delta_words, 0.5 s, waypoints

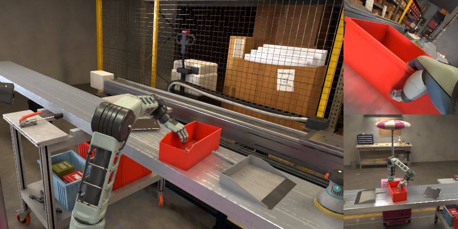R 75 528 1200, 24 97 8, 87 -18 -45, 31, tips 13 18 104, 18 61 105, 3 61 105, -10 62 102, -23 63 92. Camera 1583, 2 32 95, 100 -6 0

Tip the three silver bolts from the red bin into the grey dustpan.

R right 0 close 12t500502500i500490500m500490500r500489500l500489500
